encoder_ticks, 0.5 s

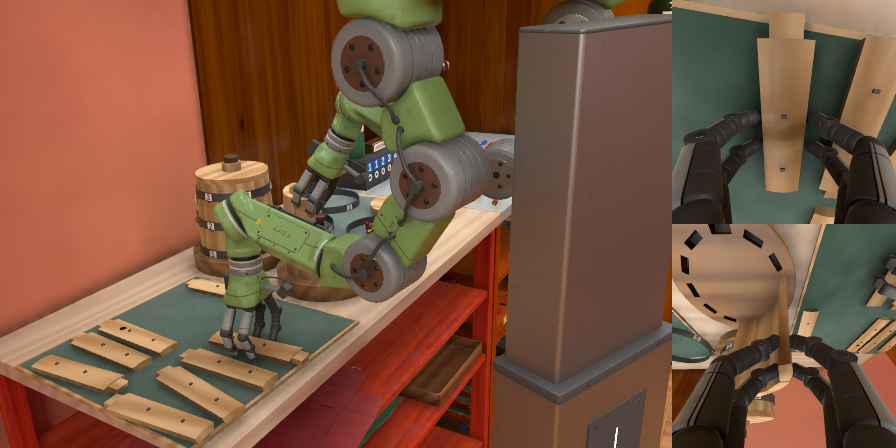R joints -28 -15 69 65 39 -108 -56, 531 60 209, 39 29 -87, -51 86 6, 6, tips 19 -10 146, 18 12 146, -18 12 146, -18 -10 146. L joints 16 -28 49 79 43 -124 -35, 388 285 23, 0 0 -100, -46 89 0, 52, tips 19 34 146, 18 -34 146, -18 -34 146, -18 34 146. Torso joints 826. Base. Camera -606 755 643, 78 -53 -34, -57 -82 -5
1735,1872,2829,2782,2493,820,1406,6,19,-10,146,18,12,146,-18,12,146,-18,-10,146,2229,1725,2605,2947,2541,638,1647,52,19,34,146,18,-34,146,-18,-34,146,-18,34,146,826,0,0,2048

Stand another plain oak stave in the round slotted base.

1734,1871,2829,2783,2492,821,1407,11,19,-14,147,18,14,147,-18,15,147,-18,-13,147,2229,1726,2607,2946,2543,634,1649,44,19,32,146,18,-32,146,-18,-25,146,-18,27,146,826,0,0,2048
